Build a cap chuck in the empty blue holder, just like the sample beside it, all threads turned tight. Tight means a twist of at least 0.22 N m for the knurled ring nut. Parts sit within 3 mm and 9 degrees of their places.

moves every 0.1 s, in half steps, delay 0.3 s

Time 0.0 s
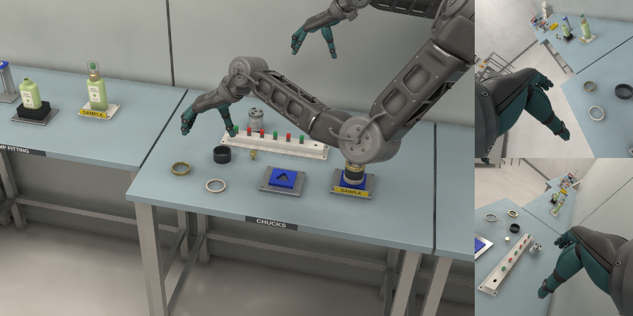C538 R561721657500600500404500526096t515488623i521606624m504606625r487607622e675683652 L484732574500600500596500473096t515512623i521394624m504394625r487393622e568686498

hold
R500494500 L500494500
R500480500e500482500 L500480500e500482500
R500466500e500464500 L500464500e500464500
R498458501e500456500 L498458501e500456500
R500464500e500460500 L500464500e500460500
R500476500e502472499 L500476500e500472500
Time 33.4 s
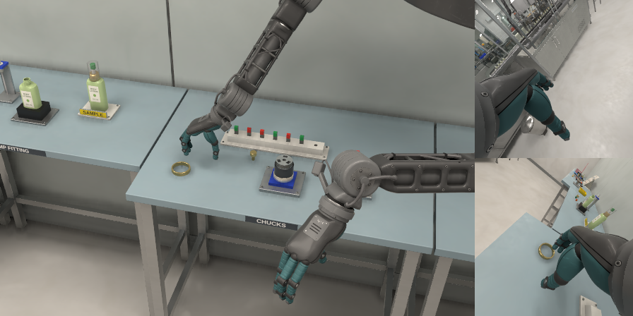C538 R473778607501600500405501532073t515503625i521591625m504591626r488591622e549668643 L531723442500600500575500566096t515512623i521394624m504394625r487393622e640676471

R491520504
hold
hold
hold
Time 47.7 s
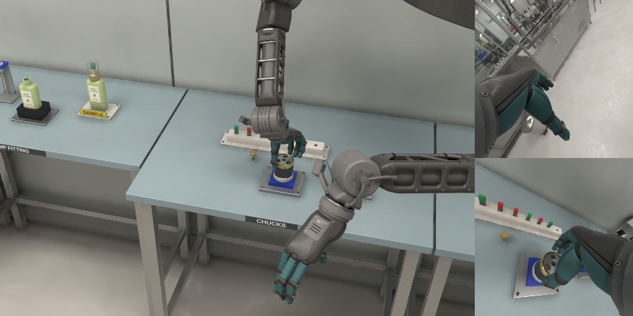C538 R536774595500600499559500581067t515506624i521587626m504588626r488588621e532662635 L531723442500600500575500566096t515512623i521394624m504394625r487393622e640676471

hold
Rt500505500i500496500m500495500r500495500
hold
Ri500496500m500495500r500495500
Rt500504500i500496500m500495500r500495500
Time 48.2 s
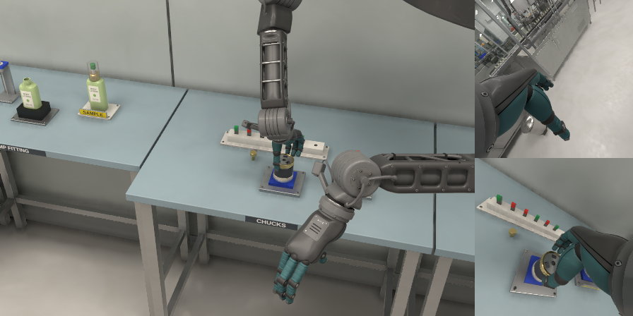C538 R536774595500600499549500587067t515506624i521587626m504588626r488588621e532663634 L531723442500600500575500566096t515512623i521394624m504394625r487393622e640676471

Rt500504500i500495500m500495500r500495500
Rt500499500i500495500m500495500r500495500
Ri500495500m500499500r500495500
Rt500504500i500498500m500499500r500496500
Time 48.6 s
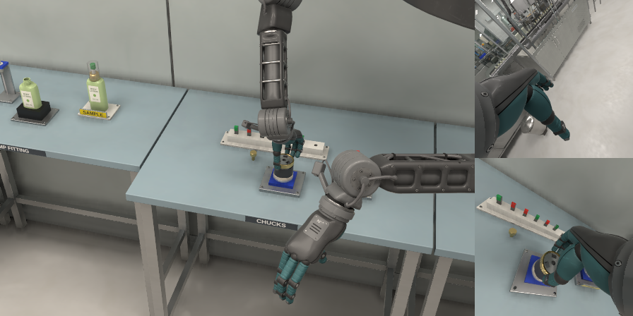C538 R536774595500600499550500587057t515510625i521583626m504582626r488582621e532663634 L531723442500600500575500566096t515512623i521394624m504394625r487393622e640676471

Rt501514499i500496499m500497499
Rt501522497i500492498m500495498
R502500499500512500500t501522497i500490498m500494498
R503500501500534500500t501521497i499488499m501492499r500498500e511502511
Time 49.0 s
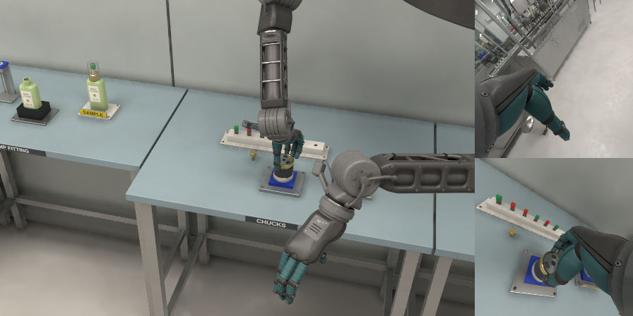C538 R536774595500600500550500587055t515510625i521579626m504579626r488576621e532663634 L531723442500600500575500566096t515512623i521394624m504394625r487393622e640676471

R503500501500564500500i499487499m501491499
R504500500500590500500
R503500501500606500500
R504500499500612500500
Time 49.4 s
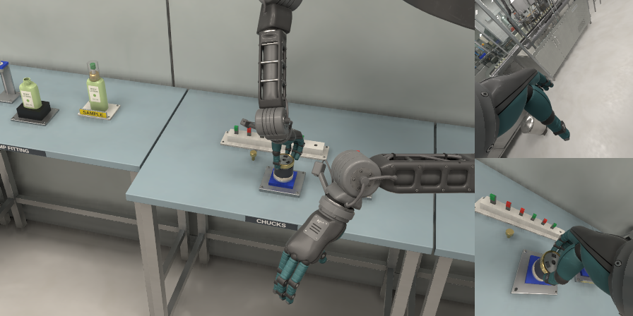C538 R536774595500600499559501581051t515513624i521579625m504579625r488574621e532663634 L531723442500600500575500566096t515512623i521394624m504394625r487393622e640676471

R502500499500612500500
R501500497500612500500
R501500497500612500500
R501500497498612501500
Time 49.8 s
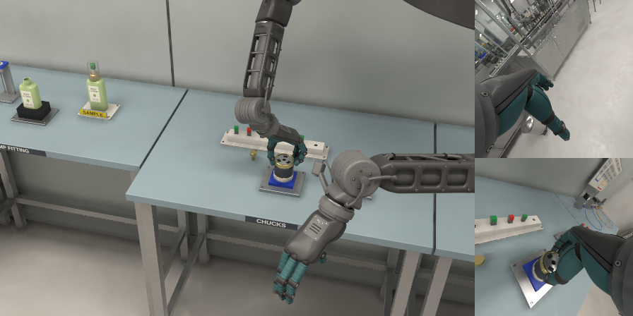C538 R537774595500600500598500519051t515513624i521578626m504579626r488573621e536660642 L531723442500600500575500566096t515512623i521394624m504394625r487393622e640676471

R501500497498610501500e551478553
R500500496498610501500
R500500496498612501500
R499502498499612503500
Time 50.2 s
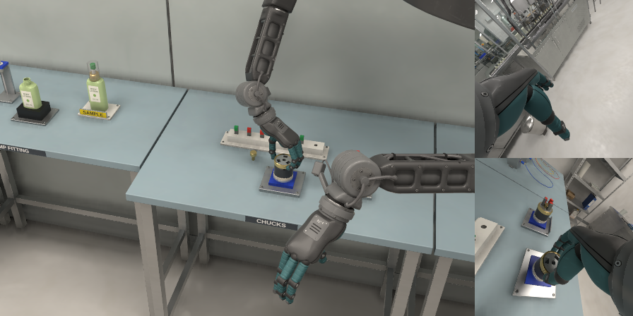C538 R537774594500600500580500440051t515513624i521578626m504579626r488573621e542655653 L531723442500600500575500566096t515512623i521394624m504394625r487393622e640676471

R499502498501612502500
R499500496501612502500
R497500497499612503500
R497500499499612503500t502521497m500492498e560522500
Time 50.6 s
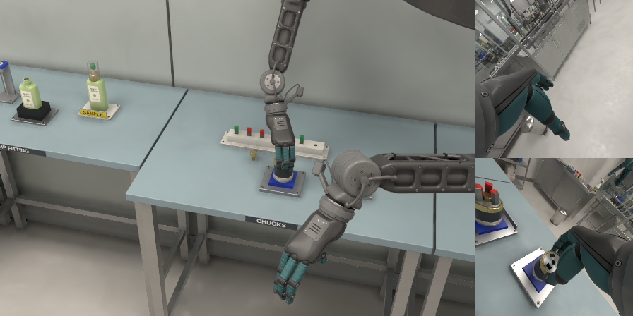C538 R537774594500600500509500400051t515513624i521578626m504579626r488573621e555651662 L531723442500600500575500566096t515512623i521394624m504394625r487393622e640676471

R497500499501612502500
R496502500501610502500
R498502501500610500500e602556460
R498500501501612502500
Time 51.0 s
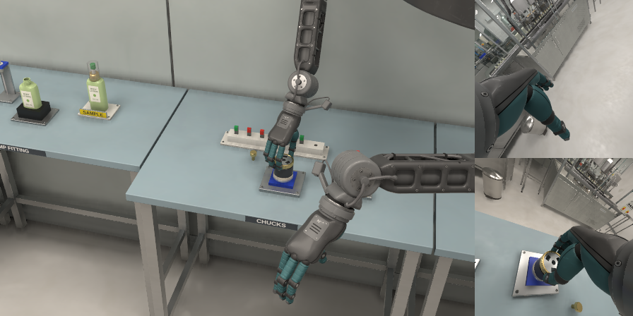C538 R536774594500600499431500427051t515513624i521578626m504579626r488573621e564653665 L531723442500600500575500566096t515512623i521394624m504394625r487393622e640676471

R496500501503612501500e595562424
R498502501503612501500
R498502501502594499500
R500500500500566500500e535534435
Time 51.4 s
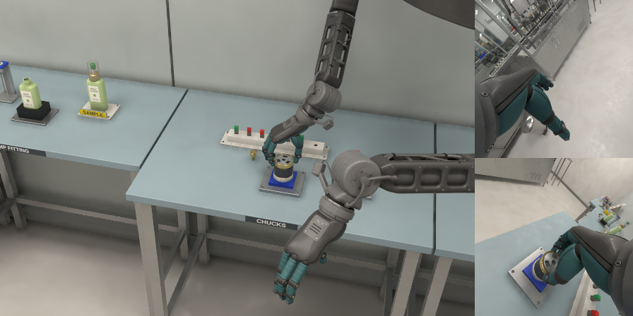C538 R536774594500600499400500502051t516513624i521578626m504578626r488573621e586663657 L531723442500600500575500566096t515512623i521394624m504394625r487393622e640676471

R499500503501536502500
R500500500503514501500
R500500500
R500500500500500500500
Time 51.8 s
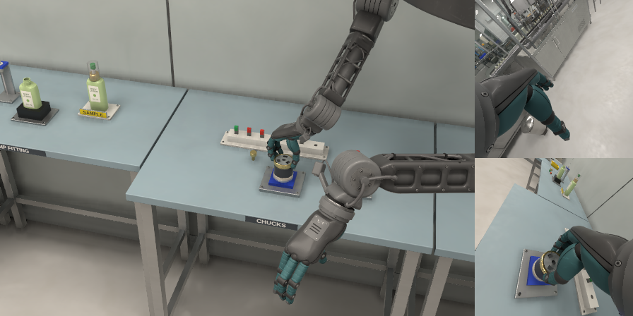C538 R535774594500600499424501565051t516513625i521578626m504578625r488573621e599674640 L531723442500600500575500566096t515512623i521394624m504394625r487393622e640676471

hold
Rt500511499i500494499m500496499
Rt500499500i500499500m500499500
Rt500498500i500502500m500502500r500502500
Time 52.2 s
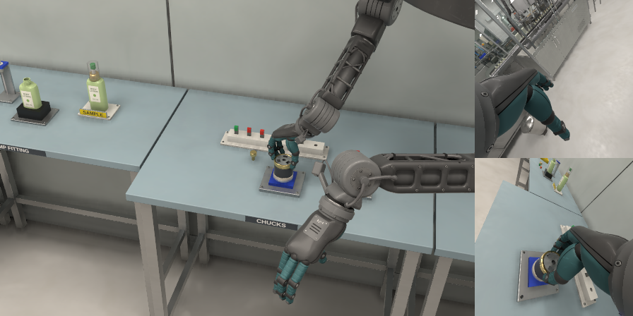C538 R535774594500600500428500570051t516513625i521578626m504578626r488573621e600675638 L531723442500600500575500566096t515512623i521394624m504394625r487393622e640676471

Rt500496500i500504500m500504500r500505500
R500500500500486500500t500493500i500509500m500509500r500514500
R500500500500464500500r500513500
R498500501500438500500t499497500i499505500e464470561
R499500498500410500500t499501500i499501500m501501500
R499500498500394500500
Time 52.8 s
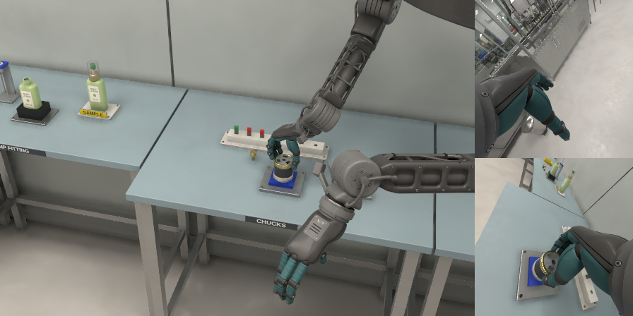C538 R536774594500600500423500564064t516507625i522585626m503585626r488582621e599674639 L531723442500600500575500566096t515512623i521394624m504394625r487393622e640676471

R502500499499388498500i500499500e404438578
R501500497499386498500
R502500499499386498500e393442544
R504500499497388499500
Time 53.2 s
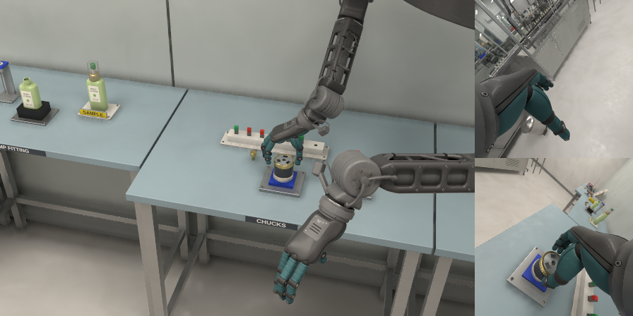C538 R536774594499600500400499502067t515506625i521588626m504588626r488588621e589666654 L531723442500600500575500566096t515512623i521394624m504394625r487393622e640676471

R502500499497388499500
R502500499499386498500
R501500502500386500500
R501500502500386500500
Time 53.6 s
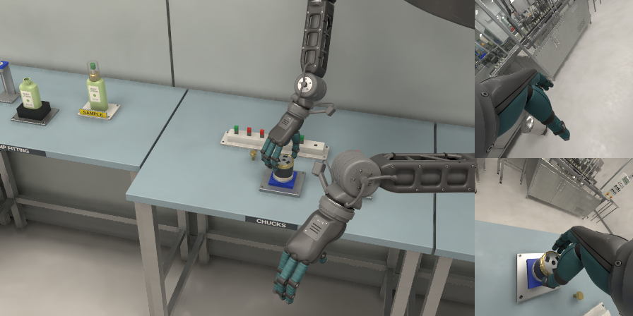C538 R536774594499600500431499427067t515506625i521587626m504588626r488588621e567654664 L531723442500600500575500566096t515512623i521394624m504394625r487393622e640676471

R503500501501388497500e454512477
R496498500499388498500
R499500503499388498500
R498500501500388500500
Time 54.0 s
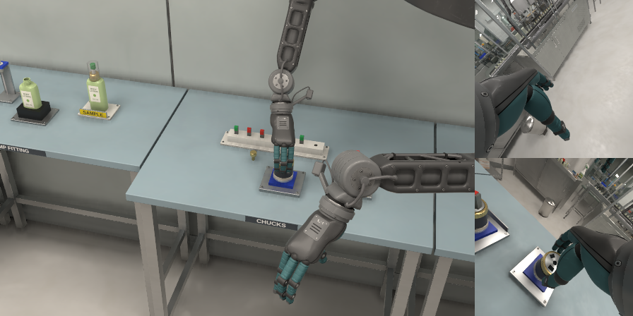C538 R537774594499600500509500400066t515506625i521587626m504588626r488588621e558652663 L531723442500600500575500566096t515512623i521394624m504394625r487393622e640676471

R496500500500388500500
R496498500502388499500
R497498499502386499500
R497500499500386500500
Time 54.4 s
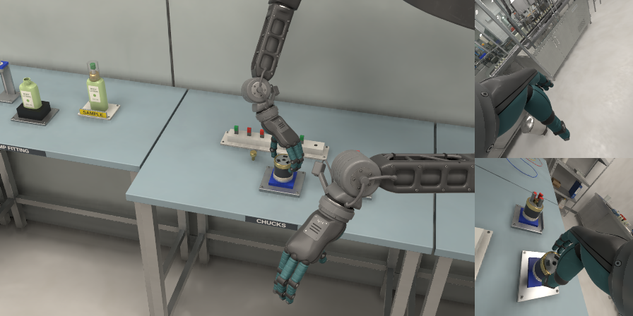C538 R537774595499600499580500440066t515506625i521587626m504588626r488588621e546655655 L531723442500600500575500566096t515512623i521394624m504394625r487393622e640676471

R497502497500388500500
R497500497502388499500
R498500494500388500500
R498500494500404500500
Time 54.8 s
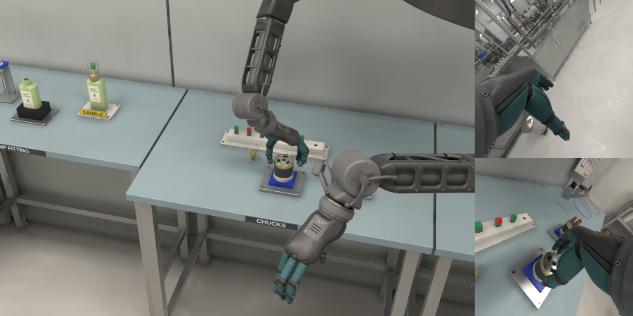C538 R537774596500600499598500520066t515506625i521587626m504588626r488588621e537660644 L531723442500600500575500566096t515512623i521394624m504394625r487393622e640676471

R499500496500432500500
R499500496501462502500
R499500498501484502500
hold
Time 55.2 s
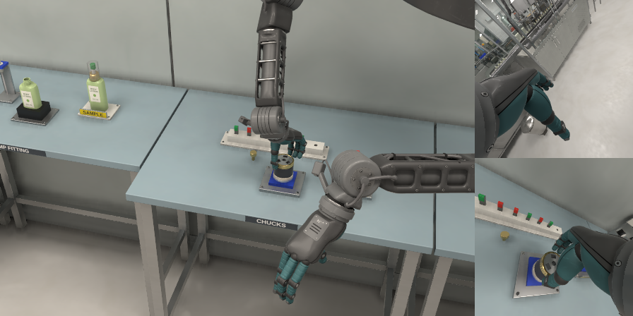C538 R536774595501600499559500581066t515506625i521587626m504588626r488588621e533663635 L531723442500600500575500566096t515512623i521394624m504394625r487393622e640676471

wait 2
Rt500504500i500497500m500495500r500495500
hold
Rt500504500i500496500m500495500r500495500
Rt500504500i500496500m500495500r500495500
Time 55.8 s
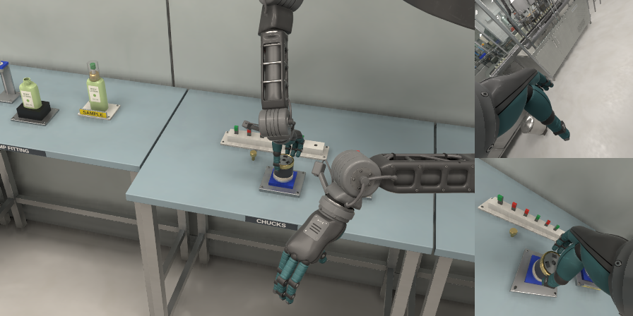C538 R536774595500600500549500587066t515506625i521587626m504588626r488588621e532663634 L531723442500600500575500566096t515512623i521394624m504394625r487393622e640676471

Rt500504500i500496500m500495500r500495500
Rt500499500i500496500m500494500r500495500
Ri500495500m500499500r500495500
Ri500495500r500495500
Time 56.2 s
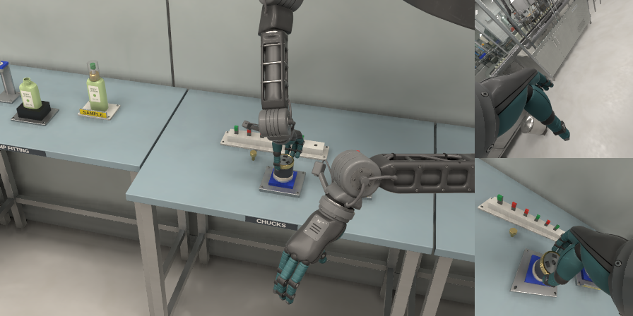C538 R536774595500600500549501587057t515510625i521583626m504582626r488582621e532663634 L531723442500600500575500566096t515512623i521394624m504394625r487393622e640676471

Ri500499500m500499500
Rt500508499i500496499m500496499
Rt501516499i500492499m500494499
Rt501521497i500488498m500493498
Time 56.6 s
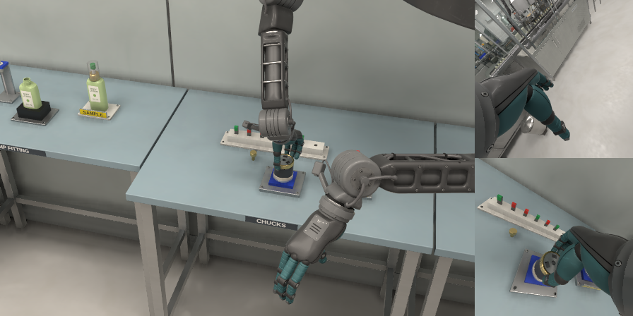C538 R536774595500600500549500587055t515509625i521579626m504579626r488575621e532663634 L531723442500600500575500566096t515512623i521394624m504394625r487393622e640676471

R500500500500514500500m500493498
R500500500500536500500t501521497i500486498m500490498r500497500
R501500502500562500500e514498518
R503500501500590500500t502520497i499486498
R503500501500608500500
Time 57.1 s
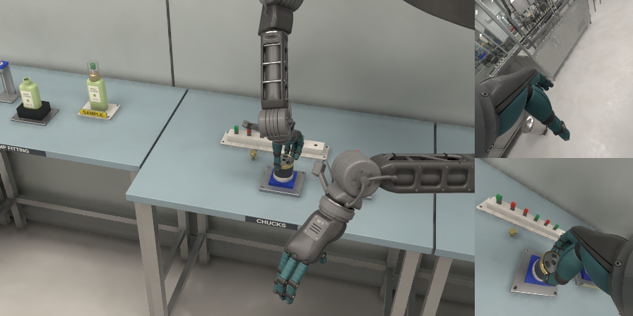C538 R536774595500600500552501585051t515512624i521578625m504578625r488574621e532663634 L531723442500600500575500566096t515512623i521394624m504394625r487393622e640676471

R502500499500612500500
R502500499498612501500
R502500499498612501500
R501500497498612501500
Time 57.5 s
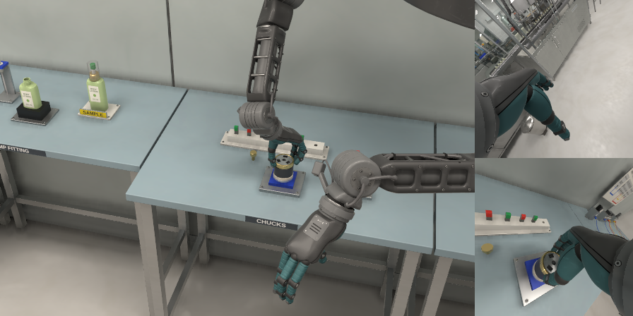C538 R536774595500600500592500539051t514512624i521578625m504577626r488571621e536662639 L531723442500600500575500566096t515512623i521394624m504394625r487393622e640676471

R501500497500612500500
R499500498500612500500e553478552
R499500498498612501500
R499500498499612503500
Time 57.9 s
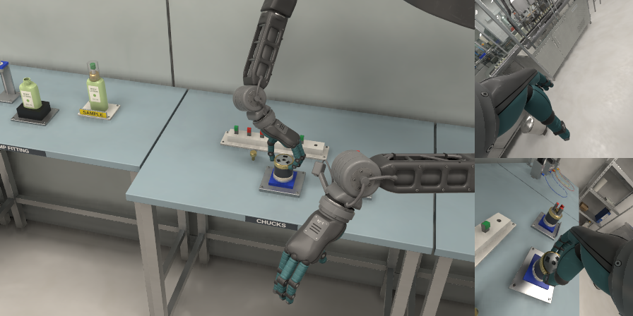C538 R537774595500600500591500458051t515511624i521577625m504577626r488571621e541657650 L531723442500600500575500566096t515512623i521394624m504394625r487393622e640676471

R499500498499612503500
R499500498501612502500
R499500496500610500500
R499500496499610503500
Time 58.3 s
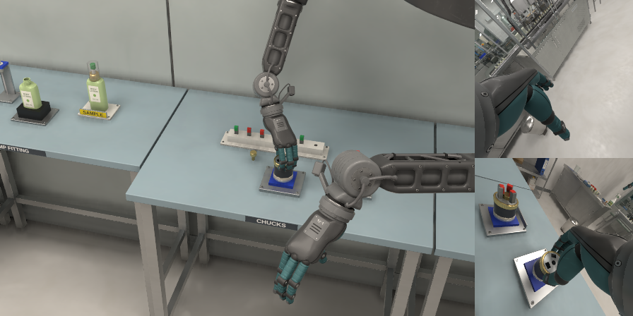C538 R537774594500600500529500404051t515511624i521578625m504577626r488571621e553653660 L531723442500600500575500566096t515512623i521394624m504394625r487393622e640676471

R499500498499612503500
R499500498501612502500e567534491
R499500498500612500500
R498500501500612500500e596554465
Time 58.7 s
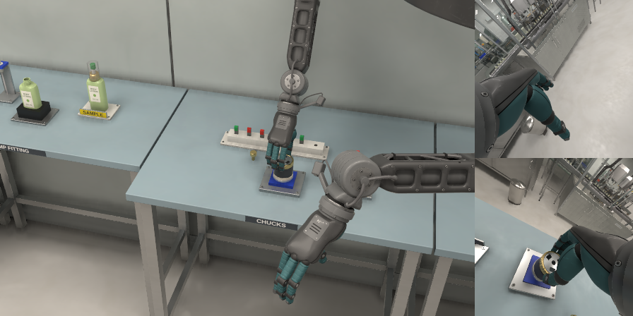C538 R536774594500600499449500414051t515511624i521577625m504577626r488571621e560651664 L531723442500600500575500566096t515512623i521394624m504394625r487393622e640676471

R500500500503612501500
R499500498503612501500e596564428
R500500500501612502500
R500500500500594500500
